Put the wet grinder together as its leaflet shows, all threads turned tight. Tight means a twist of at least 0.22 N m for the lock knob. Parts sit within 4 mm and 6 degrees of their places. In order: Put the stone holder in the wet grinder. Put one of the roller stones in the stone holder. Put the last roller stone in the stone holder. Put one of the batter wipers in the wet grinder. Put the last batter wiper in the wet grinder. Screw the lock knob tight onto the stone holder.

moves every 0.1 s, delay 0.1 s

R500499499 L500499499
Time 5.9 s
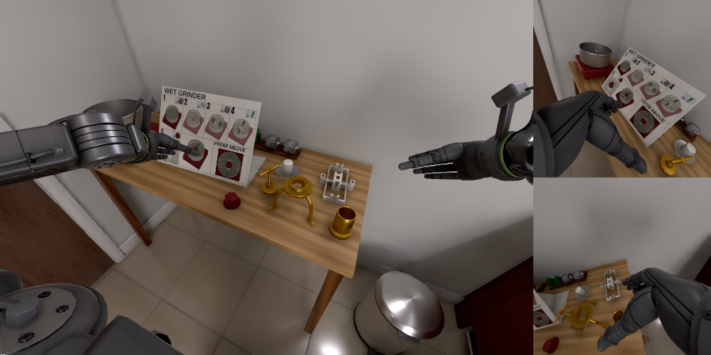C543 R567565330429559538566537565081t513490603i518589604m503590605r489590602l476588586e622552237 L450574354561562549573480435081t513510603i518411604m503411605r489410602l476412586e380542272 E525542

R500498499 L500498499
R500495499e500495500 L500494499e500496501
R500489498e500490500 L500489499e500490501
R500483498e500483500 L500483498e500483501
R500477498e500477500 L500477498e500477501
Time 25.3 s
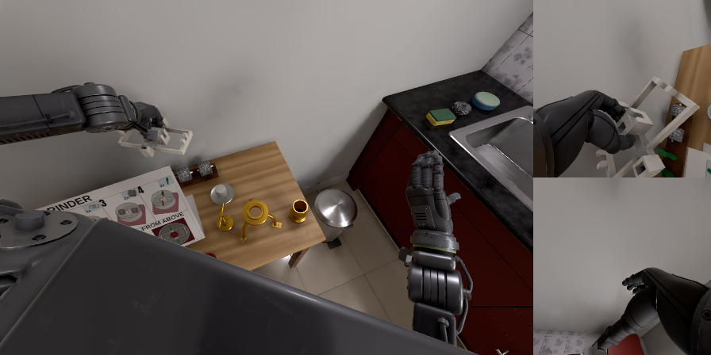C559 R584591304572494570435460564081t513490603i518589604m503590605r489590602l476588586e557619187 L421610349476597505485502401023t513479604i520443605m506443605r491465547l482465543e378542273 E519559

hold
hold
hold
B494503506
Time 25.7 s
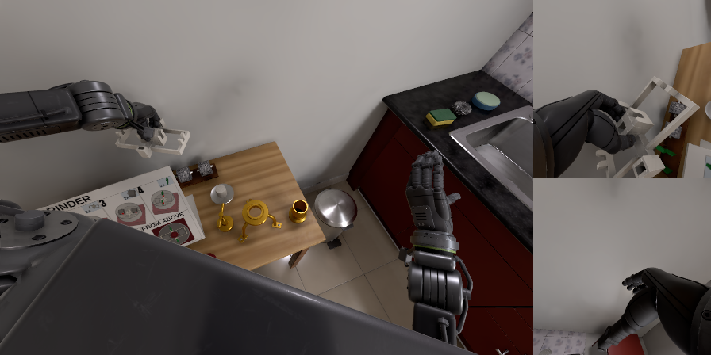C559 R584591304572494570435460564081t513490603i518589604m503590605r489590602l476588586e557619186 L420610348477597503486500401023t513479604i520443605m506443605r491465547l482465543e378541272 E519559

B484507517
B472512530
B461516542
B452519552
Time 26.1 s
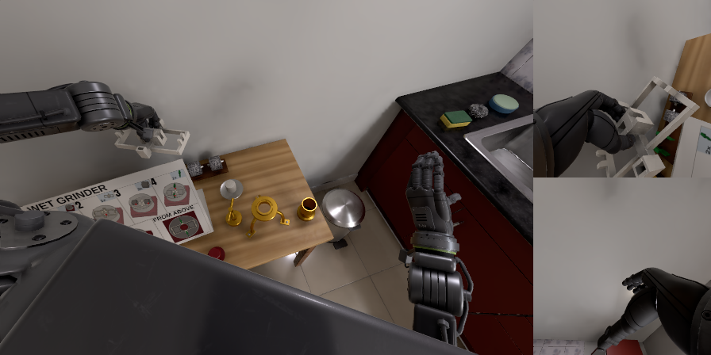C560 R583592303572495570435460564081t513490603i518589604m503590605r489590602l476588586e556619185 L419610347476597503486500401023t513479604i520443605m506443605r491465547l482465543e378541273 E519559

B445522559
B440524564
B437524567
B437523567
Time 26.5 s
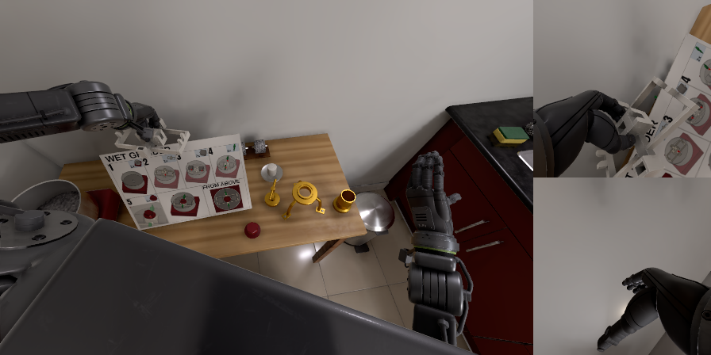C559 R584591303572494570435460564081t513490603i518589604m503590605r489590602l476588586e559619187 L420610348477597503486500401023t513479604i520443605m506443605r491465547l482465543e382541277 E519559

B440523564
B445522559
B452519551
B461515542
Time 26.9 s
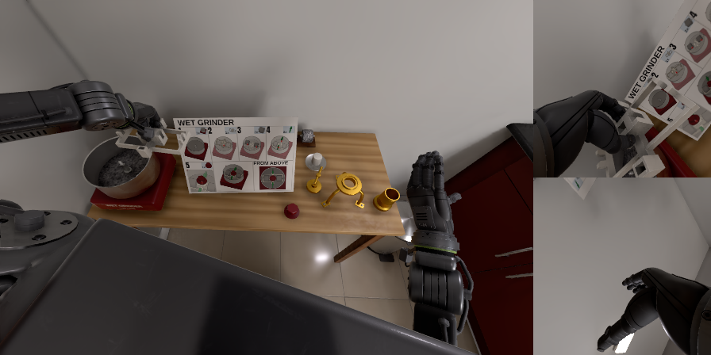C559 R584591304572494569435459564081t513490603i518589604m503590605r489590602l476588586e560619188 L421610349477597503486500401023t513479604i520443605m506443605r491465547l482465543e382541278 E519559

B472512530
B484507518
hold
hold
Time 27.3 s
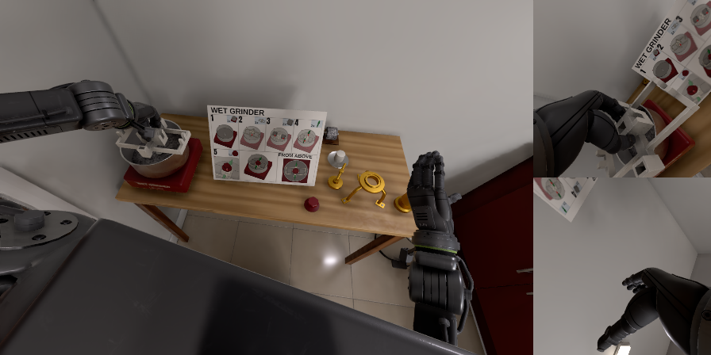C559 R585591304572494569435459564081t513490603i518589604m503590605r489590602l476588586e559619188 L421610349477597504486500401023t513479604i520443605m506443605r491465547l482465543e380542275 E519559

hold
hold
hold
hold
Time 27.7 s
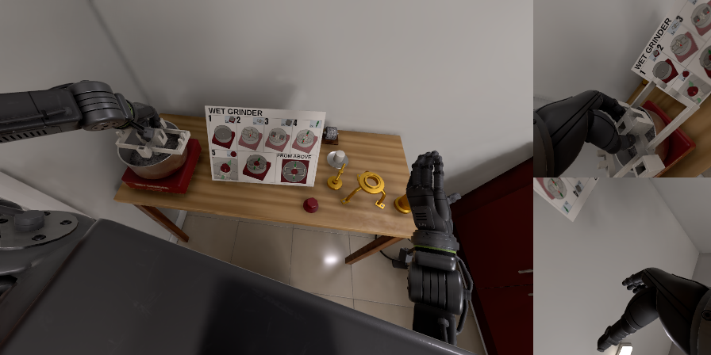C560 R584592304572495570435460564081t513490603i518589604m503590605r489590602l476588586e557619186 L420610348477597503486500401023t513479604i520443605m506443605r491465547l482465543e377541272 E519559

hold
hold
hold
L495506506505500502500
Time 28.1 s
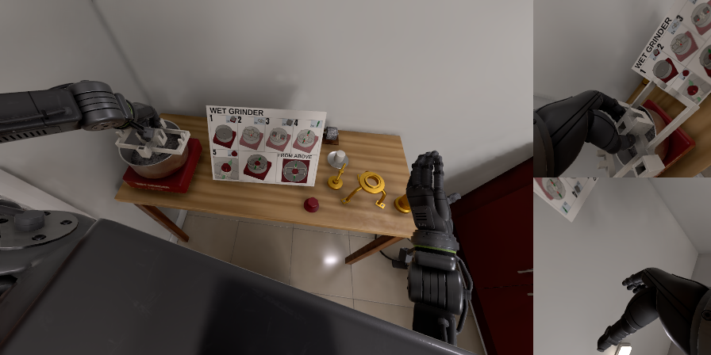C559 R584591304572494570435460564081t513490603i518589604m503590605r489590602l476588586e557619187 L420610348477597503486500401023t513479604i520443605m506443605r491465547l482465543e378541272 E519559

L487513512510500504500
L478524520516500506500
L472532528518500507500
L465540536515499506500
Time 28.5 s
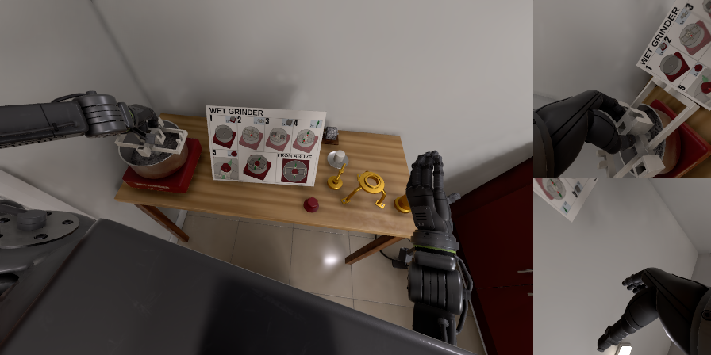C559 R584591304572494570435460564081t513490603i518589604m503590605r489590602l476588586e557619187 L415615353473595514486510401023t513479604i520443605m506443605r491465547l482465543e378542273 E519559

L461546541509499505500
L459548543499499501500
L459548543490499498500
L464542538485499495500
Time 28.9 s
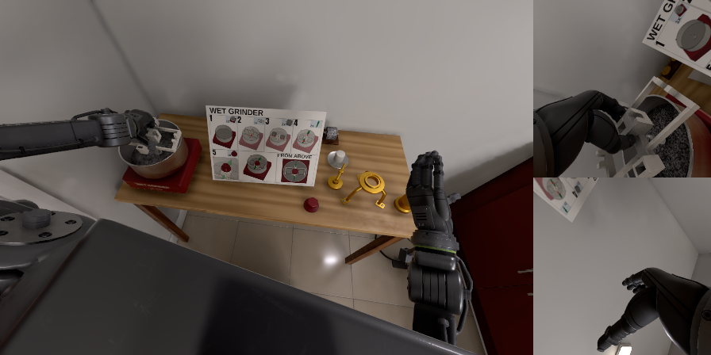C559 R584591304572494570435460564081t513490603i518589604m503590605r489590602l476588586e557619186 L403629366469593520487517402023t513479604i520443605m506443605r491465547l482465543e380551279 E519559

L471535532484499493500
L482526521488500494500
L491519512
L497511504
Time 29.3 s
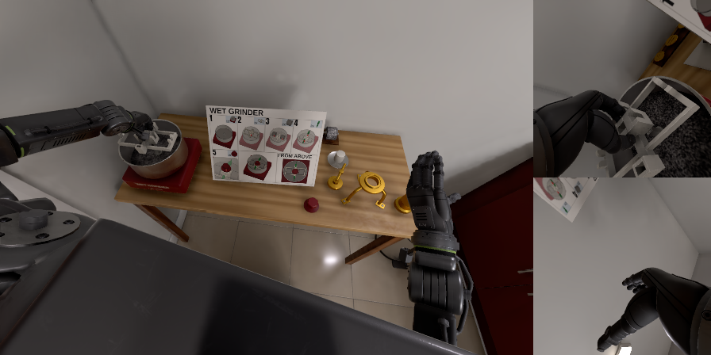C559 R584591303572494570435460564081t513490603i518589604m503590605r489590602l476588586e558619186 L394641375475597504488501401023t513479604i520443605m506443605r491465547l482465543e384561287 E519559

hold
hold
L501499499
hold
hold
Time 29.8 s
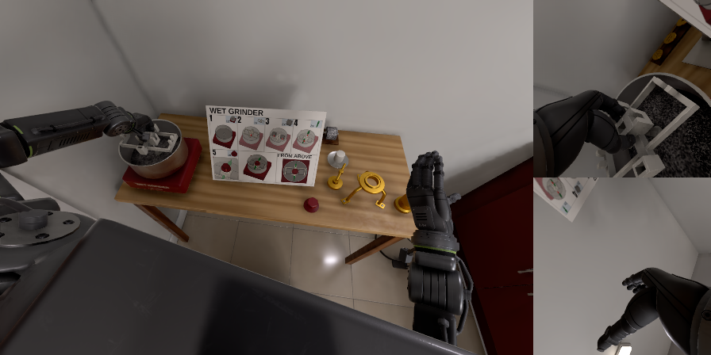C559 R584591304572494570435460564081t513490603i518589604m503590605r489590602l476588586e557619186 L393644376476597503488500401023t513479604i520443605m506443605r491465547l482465543e385563289 E519559

hold
hold
L501497498
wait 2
L501498499
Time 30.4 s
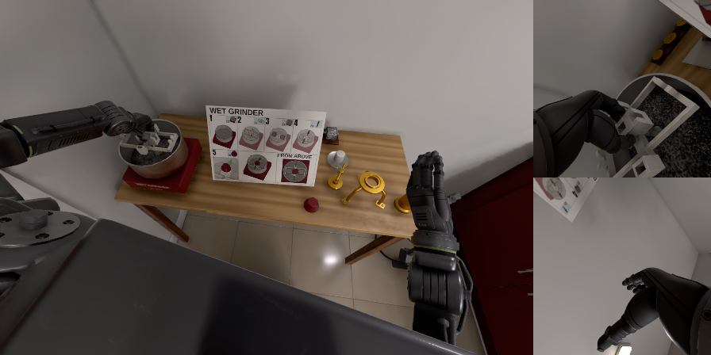C559 R584591304572494570435460564081t513490603i518589604m503590605r489590602l476588586e557619186 L394643376475597503488500401023t513479604i520443605m506443605r491465547l482465543e385563289 E519559

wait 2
L502505499
L502511499499500500500
L502516499
L501516499
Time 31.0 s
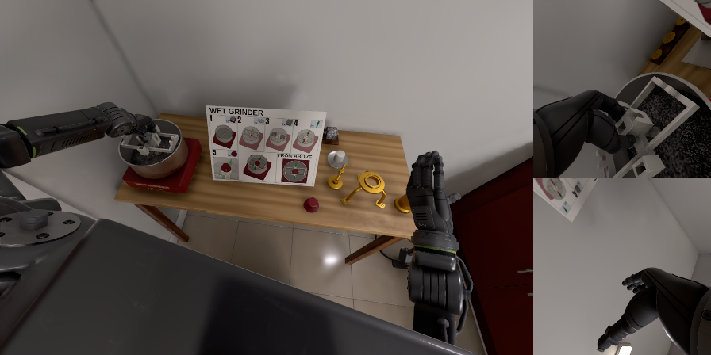C559 R584591304572494570435460564081t513490603i518589604m503590605r489590602l476588586e557619186 L394646376476597502488499401023t513479604i520443605m506443605r491465547l482465543e386564289 E519559

L501511499
hold
hold
hold
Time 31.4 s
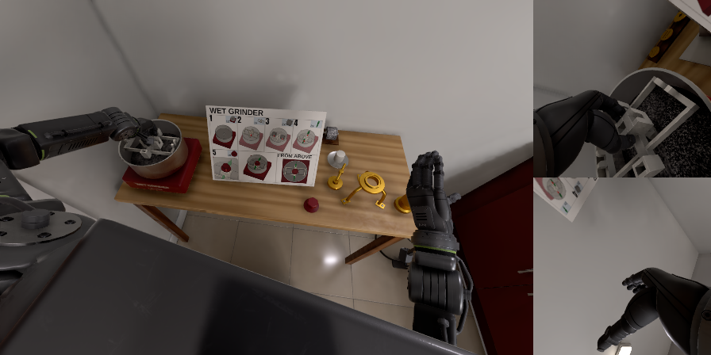C559 R584591304572494570435460564081t513490603i518589604m503590605r489590602l476588586e557619186 L394649376476597502488499401023t513479604i520443605m506443605r491465547l482465543e387566291 E519559

hold
L501502498501499500500
L501504498
L500506498
L500504499
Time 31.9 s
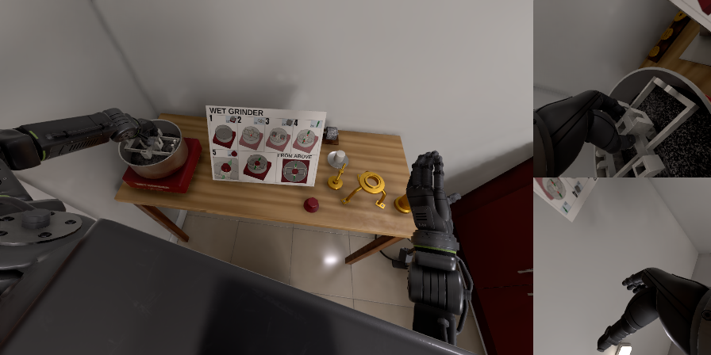C559 R584591304572494570435460564081t513490603i518589604m503590605r489590602l476588586e557619186 L394650376476597502489499401023t513479604i520443605m506443605r491465547l482465543e387567291 E519559

L500502499
L501500499
hold
hold
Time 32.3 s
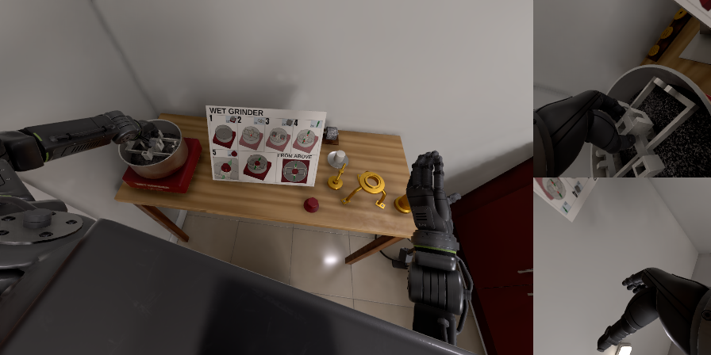C559 R584591304572494570435460564081t513490603i518589604m503590605r489590602l476588586e557619186 L394652376476597502489500401023t513479604i520443605m506443605r491465547l482465543e388568291 E519559

L501504499
L500509499500498499500
L500515499500497499500
L501518499500497500500
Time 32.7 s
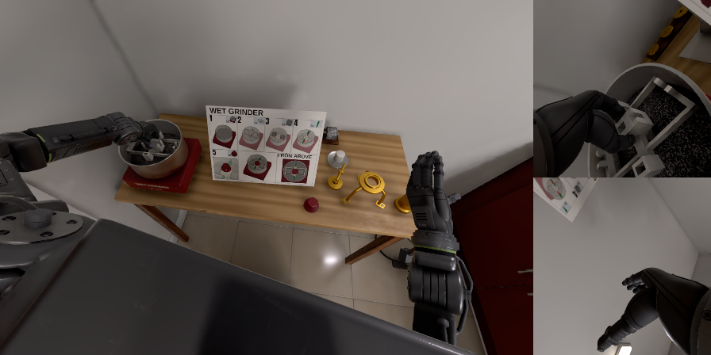C559 R584591304572494570435460564081t513490603i518589604m503590605r489590602l476588586e557619186 L394654376476597502490500401023t513479604i520443605m506443605r491465547l482465543e388568291 E519559

L501517499500497500500
L501513499
L501507499
L501503498501499500500
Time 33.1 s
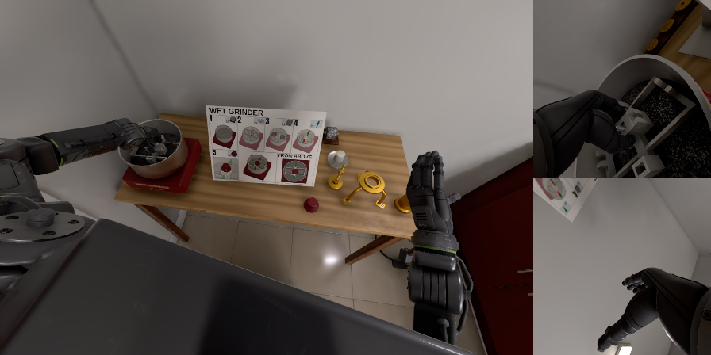C559 R584591304572494570435460564081t513490603i518589604m503590605r489590602l476588586e557619186 L394659376476597501493499400023t513479604i520443605m506443605r491465547l482465543e390572293 E519559

hold
hold
hold
hold
L500500499t501490498i499505499m500504499
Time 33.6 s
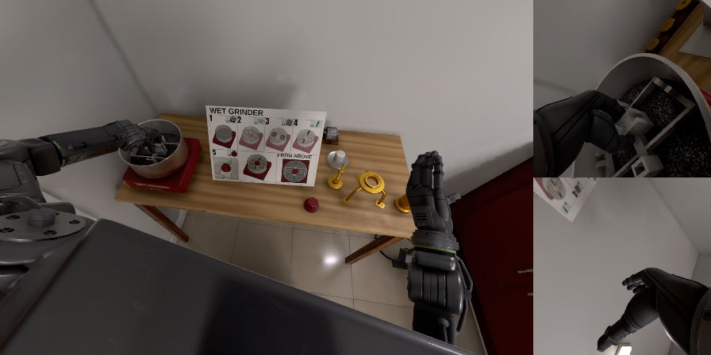C559 R584591304572494570435460564081t513490603i518589604m503590605r489590602l476588586e557619187 L394660376476597502493500400025t513480604i520442606m506442605r491465547l482465543e390573293 E519559

Lt501500500i500500501m500501500
Lt500501500i500499500m500499500
Lt500501500i500498500m500498500
Lt500502500m500498500
Lt500502500i500497500m500497500
Lt500509500i500492500m500492500r500500502l500501503
Lt500513500i500485500m500487500r500501503
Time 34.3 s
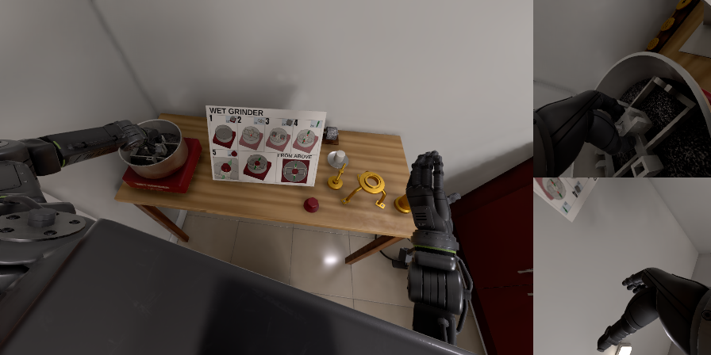C559 R584591304572494570435460564081t513490603i518589604m503590605r489590602l476588586e557619186 L394660376476597502493500400030t513482604i520440605m506439605r491465547l482465543e390573293 E519559

Lt500511500i500486500r500501506l501501505
Lt500506500i500493500l500500503
Li500499500
Lm499498500r500500502l500500501
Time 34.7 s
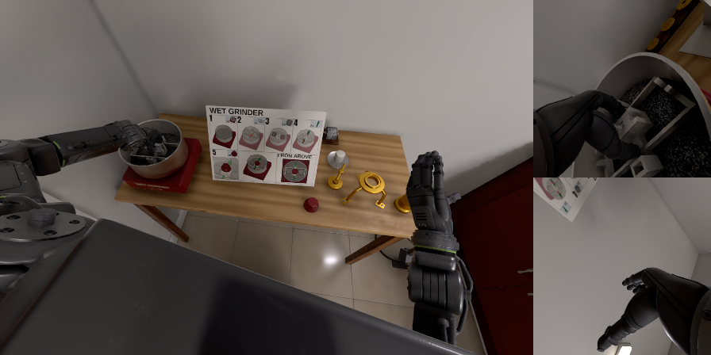C559 R584591304572494570435460564081t513490603i518589604m503590605r489590602l476588586e557619186 L394660376476597502493500400055t512494604i520426605m506428605r491466553l481466548e390573293 E519559

L501495499i500501500r500500502l500500501
L501488499
L505477496504502501500l501500501
L512467491511505503500r500500501
L526461483518510504500
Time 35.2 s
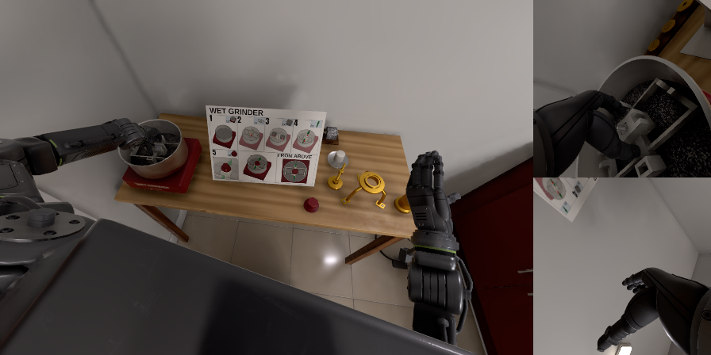C559 R584591304572494570435460564081t513490603i518589604m503590605r489590602l476588586e557619186 L394657376476597503493501400055t512494605i520427605m505427605r491466555l481466549e389571292 E519559

L544460475524514504500m501500500l500501501
L560464468527517502500
L571470464527519500500
L577476463524521497500
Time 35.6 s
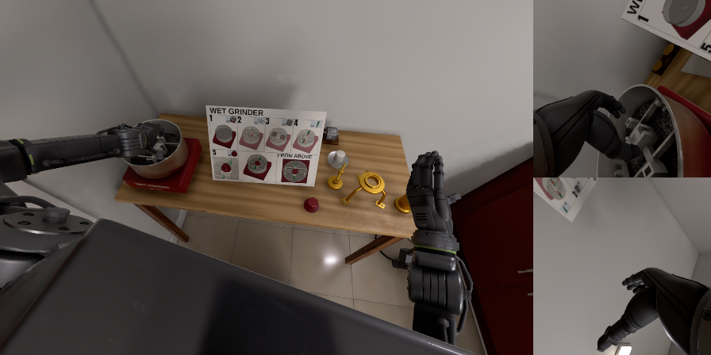C559 R584591304572494570435460564081t513490603i518589604m503590605r489590602l476588586e557619186 L404646371473592527481522404055t512494605i520427605m505427605r491466555l482467550e383564285 E519559

L578481462519521495500
L578485462514521493500
L578488462509521491500e503510502
L577491463504521490500
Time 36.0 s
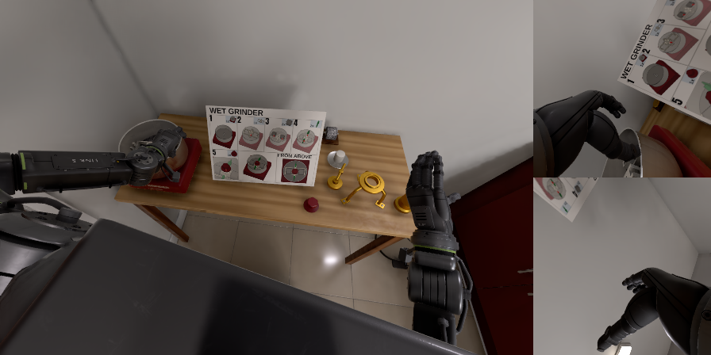C559 R584591304572494570435460564081t513490603i518589604m503590605r489590602l476588586e557619187 L428638361484584552462544418055t512494605i520427605m506427605r491466555l482467550e382563282 E519559

L577492464499521489500
L577494464495521489500
L577494465491521490500
L578496465488521491500
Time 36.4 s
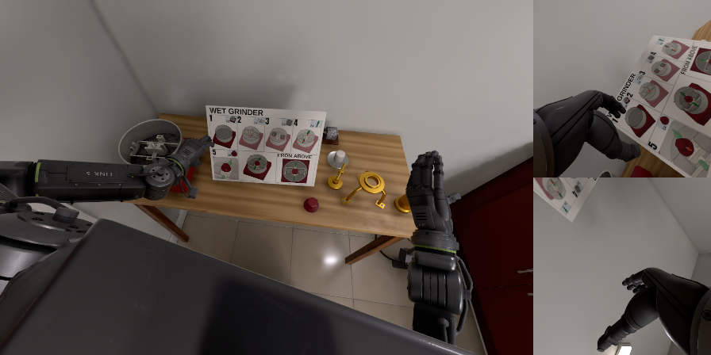C559 R584591304572494570435460564081t513490603i518589604m503590605r489590602l476588586e557619187 L453636350505583555450550429055t513494605i520427605m506427605r491466555l482467550e383567284 E519559

L578497466487520492500
L574498468487518494500e520527519
L566498471488516495500e523524521
L554498476491514497500e521519520
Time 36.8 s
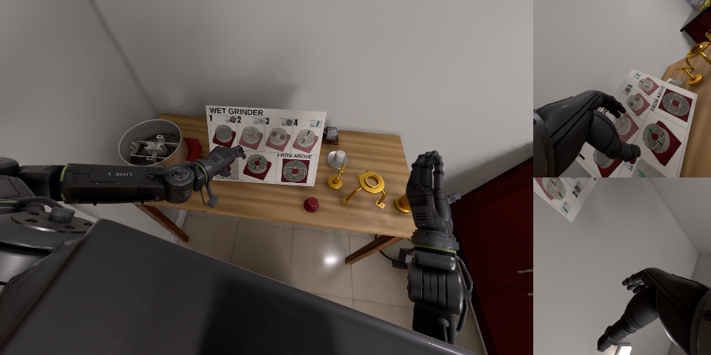C559 R584591304572494570435460564081t513490603i518589604m503590605r489590602l476588586e557619187 L478635339523588541440546434055t513494605i520427605m506427605r491466555l482467550e388576287 E519559

L541499481494511498500e517515515
L527499487496507498500e512510510
hold
L506500496
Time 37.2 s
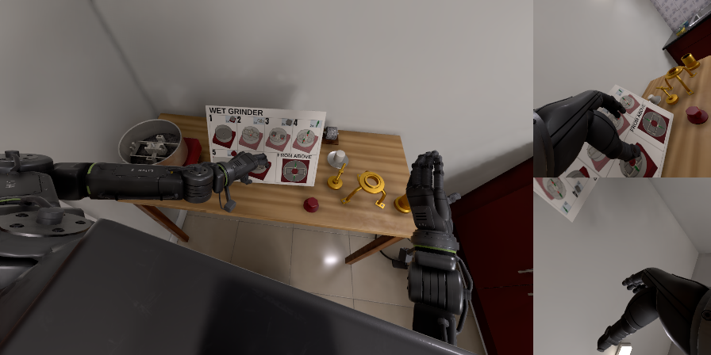C559 R584591304572494570435459564081t513490603i518589604m503590605r489590602l476588586e557619186 L493635333530590530433543439055t513494605i520427605m506427605r491466555l482467550e394581293 E519559

hold
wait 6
L500500499
hold
hold
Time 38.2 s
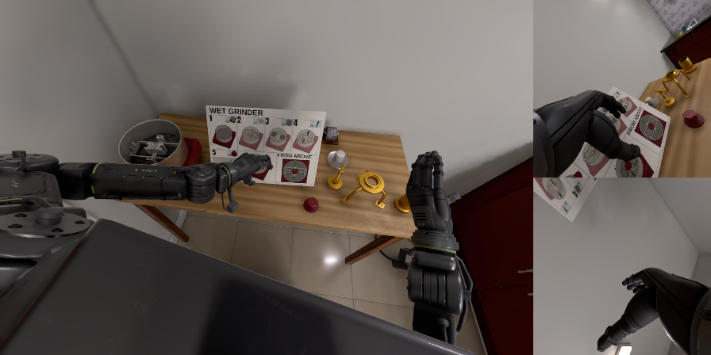C559 R584591304572494570435460564081t513490603i518589604m503590605r489590602l476588586e557619186 L494635332532591529433543439055t513494605i520427605m506427605r491466555l482467550e394582293 E519559

B502498498
B508493493
B517484485
B526476477
B534468469
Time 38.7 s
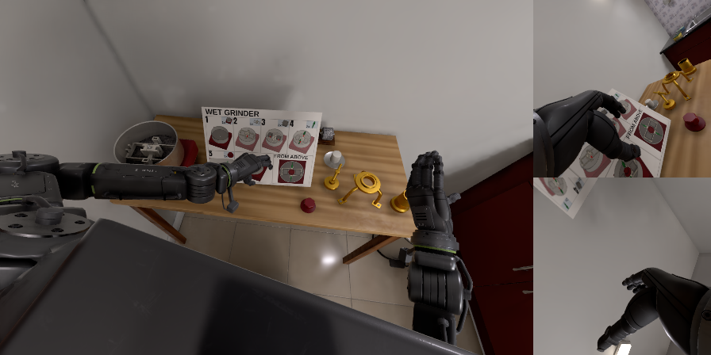C559 R584591304572494569434460564081t513490603i518589604m503590605r489590602l476588586e559619188 L495635333532590529433543439055t513494605i520427605m506427605r491466555l482467550e397582295 E519559

B540462464
L502500501 B545457459
B548454457
B548453456
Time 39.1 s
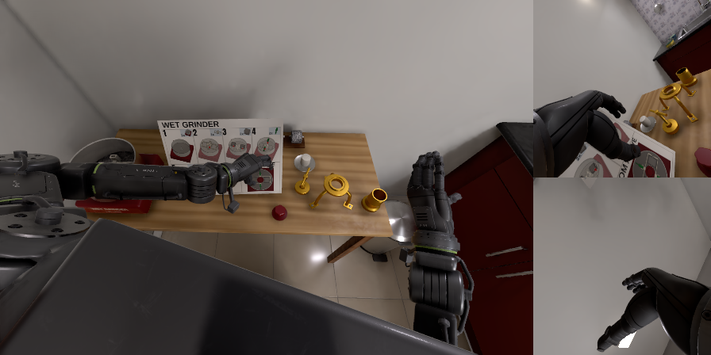C559 R584592303572494570435460564081t513490603i518589604m503590605r489590602l476588586e558619186 L495635332532591528433543439055t513494605i520427605m506427605r491466555l482467550e395582293 E519559

B547454457
B545456458
B541460462
B535466467
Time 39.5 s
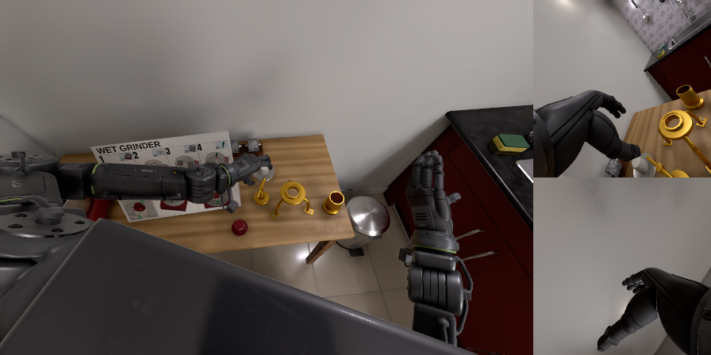C559 R584592303572494570435460564081t513490603i518589604m503590605r489590602l476588586e556619186 L494635332531591528433542439055t513494605i520427605m506427605r491466555l482467550e394582293 E519559

B528474474
B521482482
B511490490
hold
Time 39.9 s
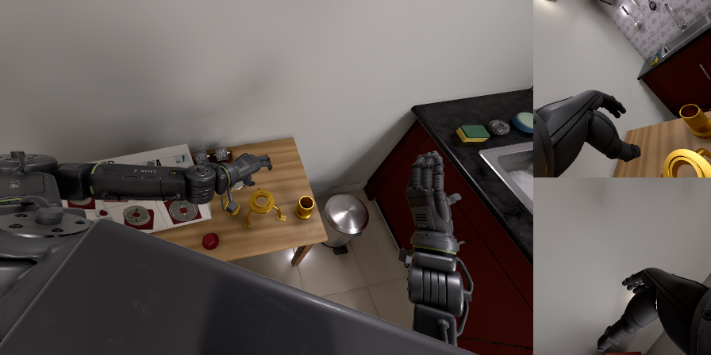C560 R583592303572495570435459564081t513490603i518589604m503590605r489590602l476588586e555619185 L493635331531591528433542439055t513494605i520427605m506427605r491466555l482467550e392582292 E519559

hold
hold
hold
hold
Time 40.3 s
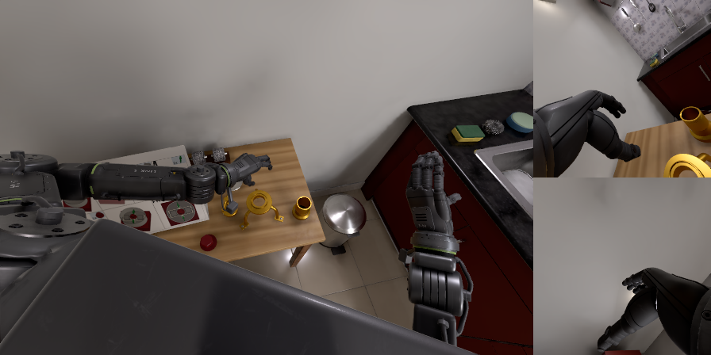C559 R584591303572494570435459564081t513490603i518589604m503590605r489590602l476588586e557619187 L494635332532590529433543439055t513494605i520427605m506427605r491466555l482467550e395582294 E519559

hold
hold
hold
hold
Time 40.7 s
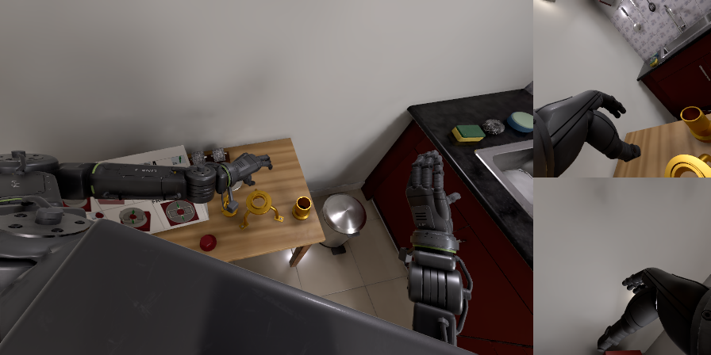C559 R584592304572494570435459564081t513490603i518589604m503590605r489590602l476588586e557619186 L494635332531591528433542439055t513494605i520427605m506427605r491466555l482467550e394582293 E519559

L493504506503495499500t500506500i500494500m500494500
L487510514505490499500t500508500i500492500m500492500
L477518525508483499500
L469525533510477499500
